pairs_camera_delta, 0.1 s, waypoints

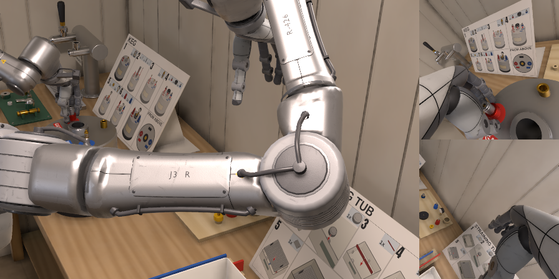R 78 -94 1104, -3 88 48, 62 -36 70, 104, tips 9 -10 133, 25 112 135, 7 113 135, -11 113 131. L -373 -68 1686, -2 88 47, -16 46 -87, 30, tips 15 -27 134, 26 -74 135, 7 -74 135, -11 -43 71. Base. Camera 980, 3 -88 -48

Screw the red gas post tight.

R: position x=-1 y=+0 z=+0 | L: position x=+2 y=+0 z=+0 rotation rx=+0.9 ry=-28.5 rz=-14.7 grip=+1 thumb thumb_x=+0 thumb_y=+0 thumb_z=+0 index index_x=+0 index_y=-1 index_z=+0 middle middle_x=+0 middle_y=-1 middle_z=+0 ring ring_x=+0 ring_y=+0 ring_z=+0 | base forward=+0 left=+0 turn_left=+0.0
